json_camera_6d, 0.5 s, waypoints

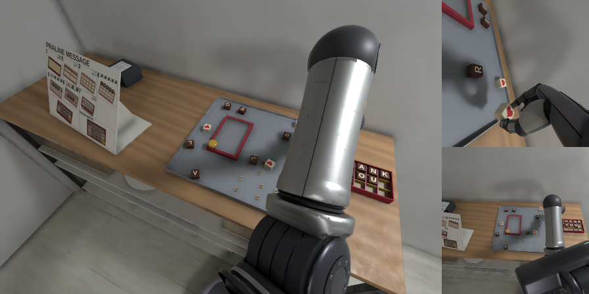R 355 -59 742, 23 50 84, -8 -85 53, 15, tips 13 19 105, 13 55 106, 6 37 57, -8 34 51. Base. Head -46 52. Camera 1427, 0 -62 -78
{"arm": {"position": [0.355, -0.059, 0.742], "rotation": [-0.969, 0.191, 0.154, -0.082, -0.846, 0.526], "gripper": 0.015, "thumb": [0.013, 0.019, 0.105], "index": [0.013, 0.055, 0.106], "middle": [0.006, 0.037, 0.057], "ring": [-0.008, 0.034, 0.051]}, "base": [0.000, 0.000, 0.000], "head": [-0.801, 0.900]}

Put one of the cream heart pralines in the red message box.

{"arm": {"position": [0.498, 0.061, 0.647], "rotation": [-0.904, -0.131, 0.406, 0.311, -0.855, 0.416], "gripper": 0.000, "thumb": [0.013, 0.027, 0.103], "index": [0.013, 0.049, 0.104], "middle": [0.006, 0.037, 0.058], "ring": [-0.008, 0.034, 0.051]}, "base": [0.000, 0.000, 0.000], "head": [-0.800, 0.900]}
